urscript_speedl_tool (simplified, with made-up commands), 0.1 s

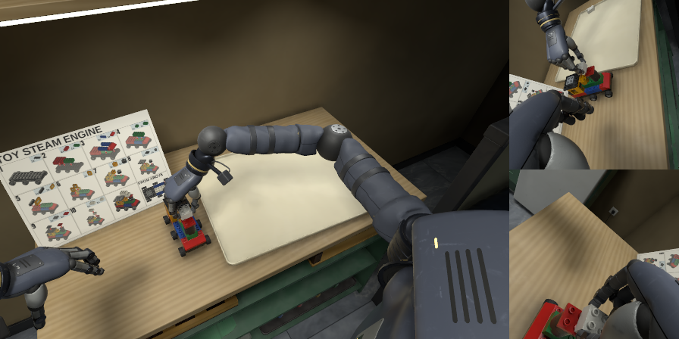R -174 672 507, 0 100 -1, -86 0 -51, 15, tips 15 25 124, 15 66 125, 7 45 62, -10 42 56, -22 41 51. L -325 564 238, 0 100 0, -53 0 -85, 96, tips 15 12 123, 21 -106 124, 4 -106 125, -13 -107 122, -28 -104 102. Base. Camera 818, 1 71 71, 100 -2 0

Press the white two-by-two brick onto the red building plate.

right: speedl(in_tool([0.005, 0.009, 0.030, 0.00, 0.00, 0.00]), a=5)
right: rq_move(254)
right: set_thumb([0.000, 0.000, 0.000])
right: set_index([0.000, 0.000, 0.000])
right: set_middle([0.000, 0.000, 0.000])
right: set_ring([0.000, 0.000, 0.000])
right: set_little([0.000, 0.000, 0.000])
left: speedl(in_tool([0.000, 0.000, 0.000, 0.00, 0.00, 0.00]), a=5)
left: rq_move(0)
left: set_thumb([0.000, 0.000, 0.000])
left: set_index([0.000, 0.000, 0.000])
left: set_middle([0.000, 0.000, 0.000])
left: set_ring([0.000, 0.000, 0.000])
left: set_little([0.000, 0.000, 0.000])
set_base([0.000, 0.000, 0.00])
